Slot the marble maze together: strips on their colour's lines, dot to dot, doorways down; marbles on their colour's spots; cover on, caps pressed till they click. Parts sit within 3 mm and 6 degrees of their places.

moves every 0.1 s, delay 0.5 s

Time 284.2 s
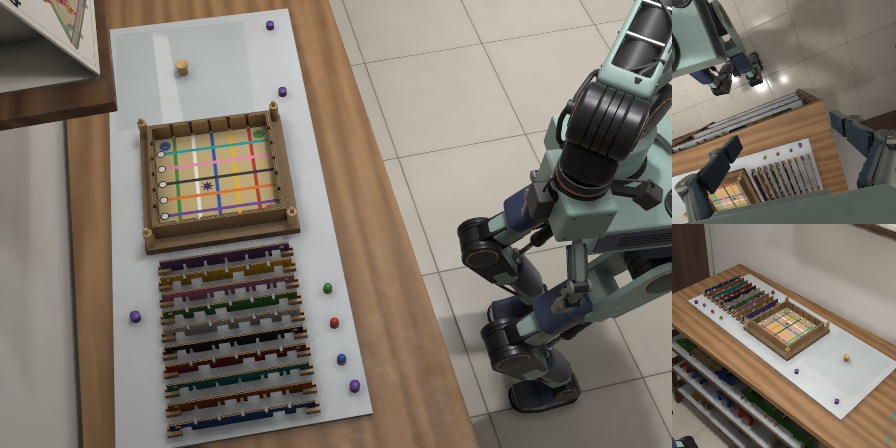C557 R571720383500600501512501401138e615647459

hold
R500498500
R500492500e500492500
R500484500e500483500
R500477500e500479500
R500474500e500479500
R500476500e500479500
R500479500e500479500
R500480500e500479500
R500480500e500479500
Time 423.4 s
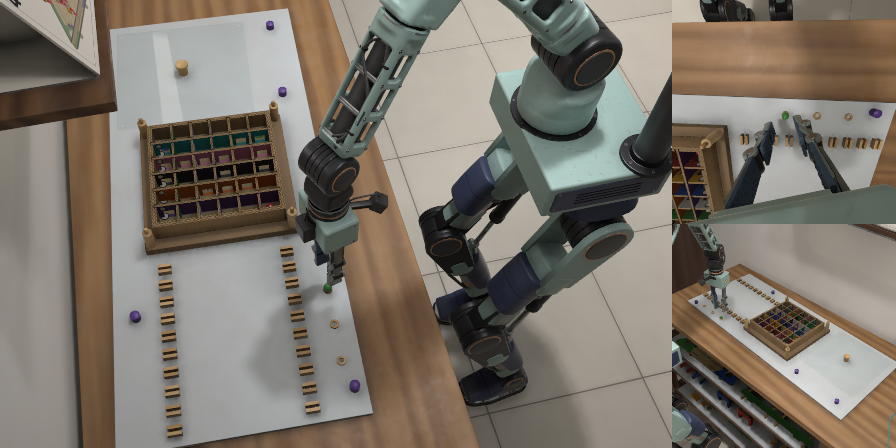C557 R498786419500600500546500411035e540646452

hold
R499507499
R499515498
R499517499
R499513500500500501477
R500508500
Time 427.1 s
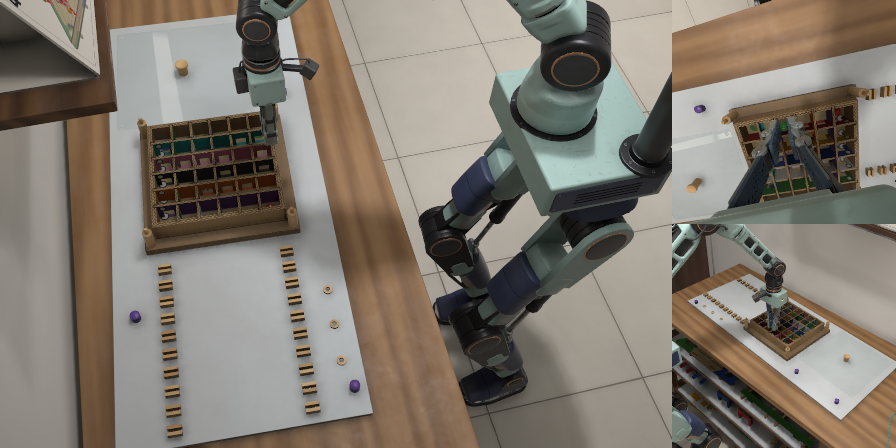C557 R469777491500600500522499403014e535647488

R499510501
R500505500
hold
hold
hold
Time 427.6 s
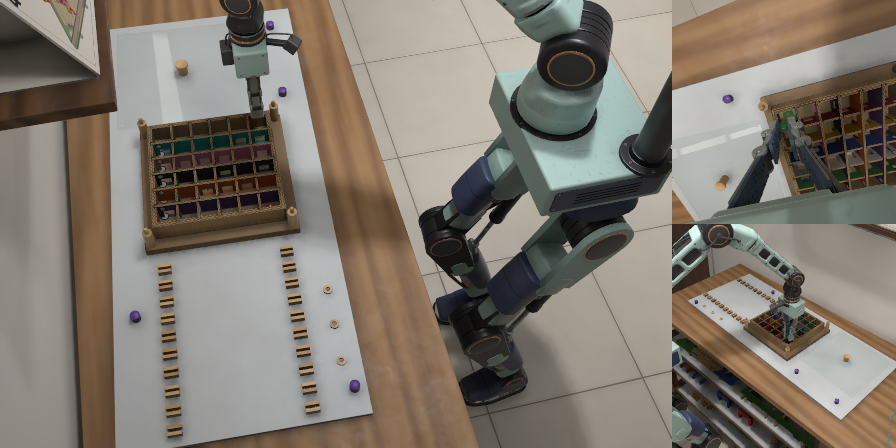C557 R462782508500600500517500401014e529655497

R499502499
R499505499500499500500
hold
R500502500500500500514
hold
hold
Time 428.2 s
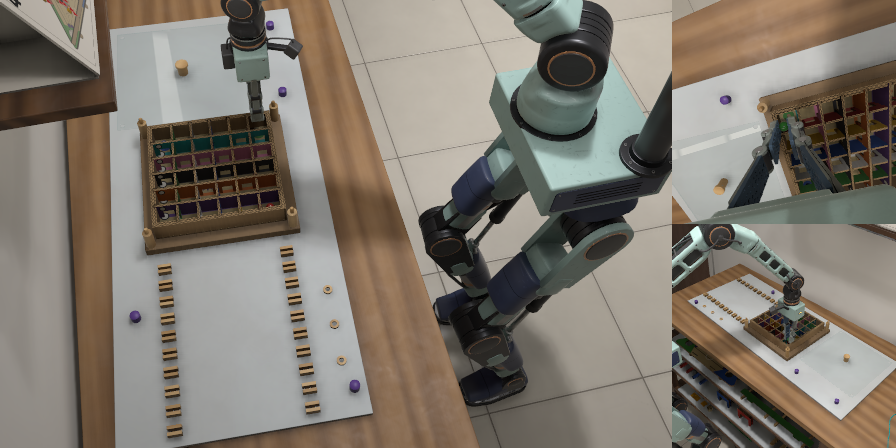C557 R462783508500600500517500401014e529655497

hold
hold
hold
hold
R500500502
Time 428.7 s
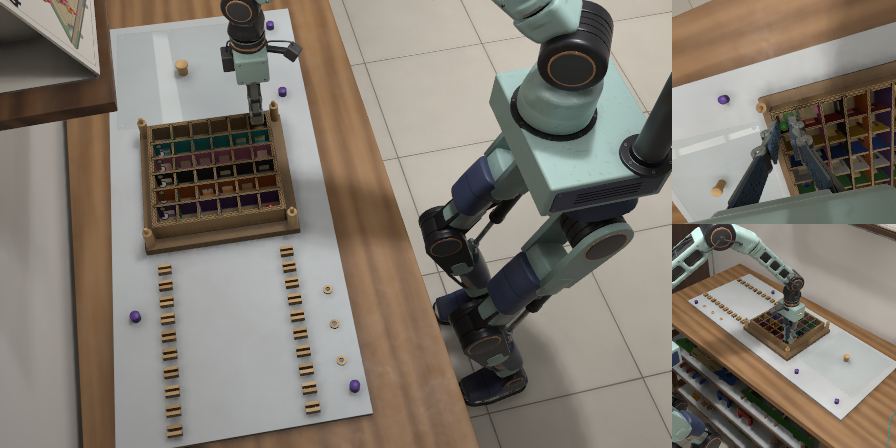C557 R462785508500600500517500402021e528656497

R500500504
R500500505
R500501505
R500502504
R499504503
R499504503
R499504504
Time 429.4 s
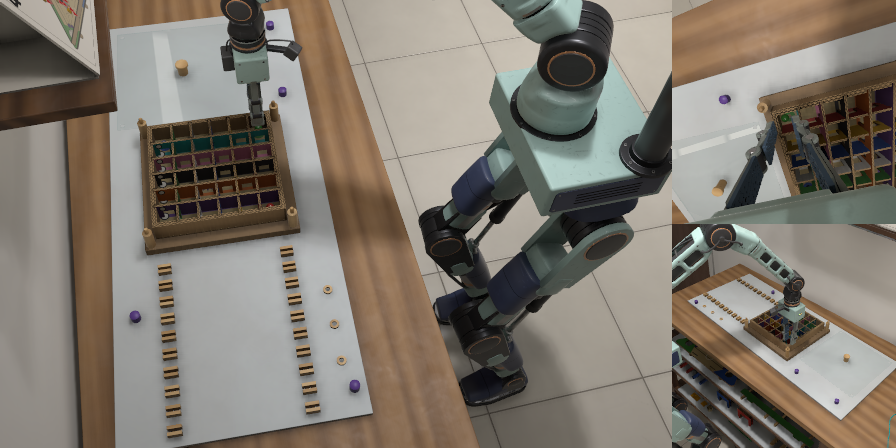C557 R462785508500600500517500402029e528657498

R499504504
R499504503
R500504503
R500504503
R499504504
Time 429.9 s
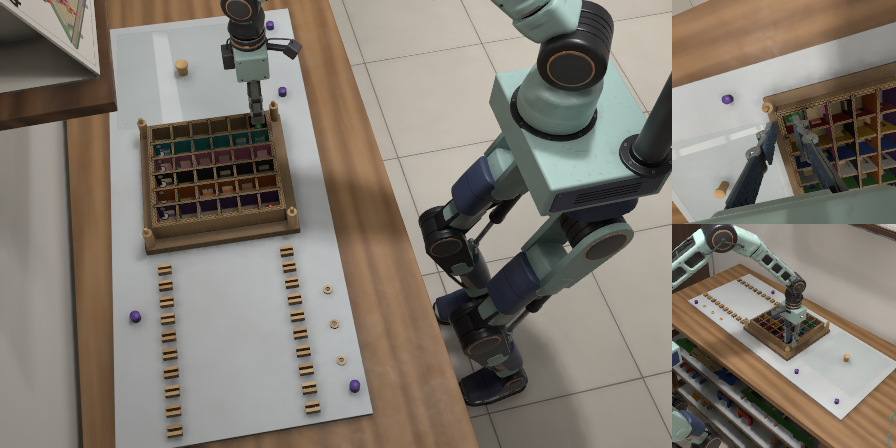C557 R462786510500600500517500402029e527658499

R499504503
R500504501
R500504500
R500504500
R500504500
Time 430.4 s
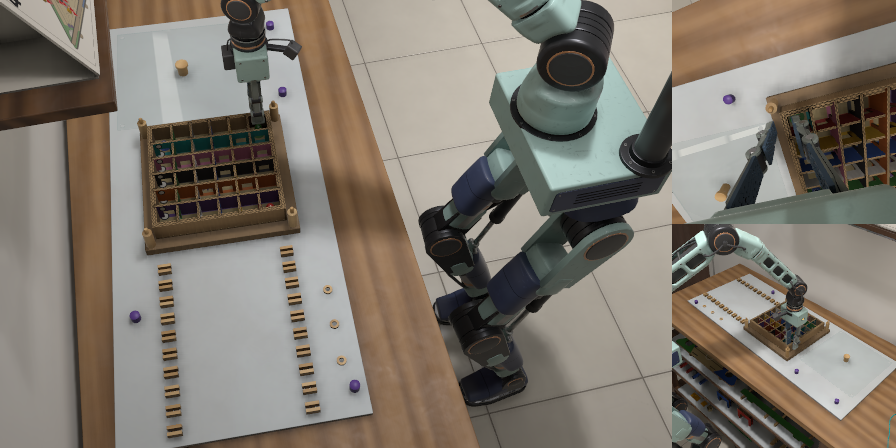C557 R462788512500600500517500402029e526659500

R500504500
R500500500
hold
hold
hold
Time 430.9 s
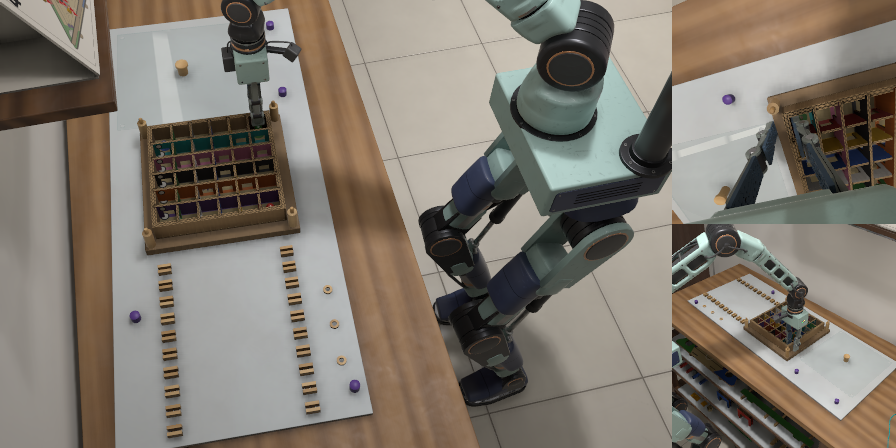C557 R462791513500600500517500402029e526661501

hold
hold
R500500497
R500501494
R500501492
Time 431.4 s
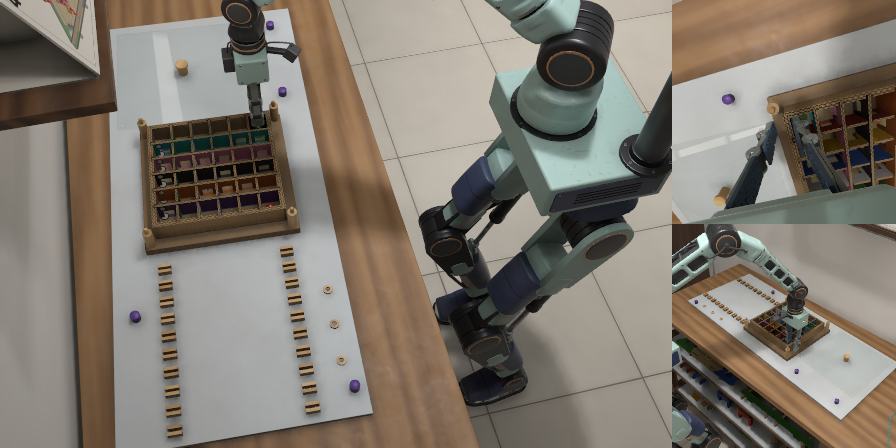C557 R461791513500600500517500402029e525661501

R500501493
R500500494
R500501495
hold
R500499499
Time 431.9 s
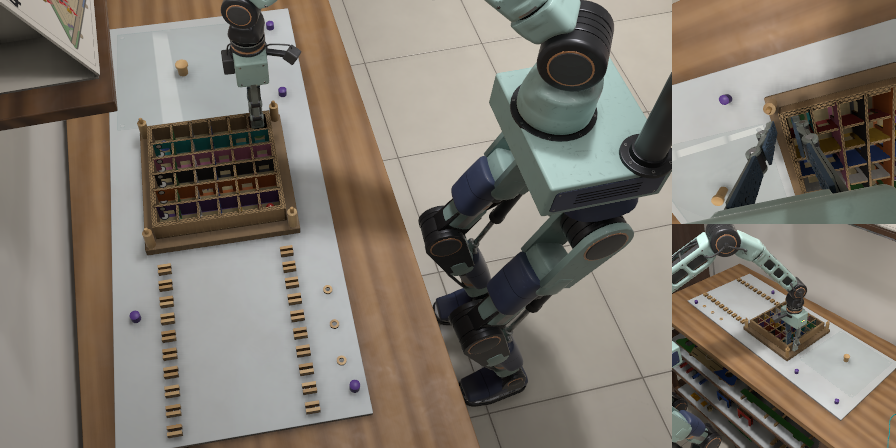C557 R461791511500600500517500402029e525661500

R500494500
R500488500
R500484500
R500484499
R502490494
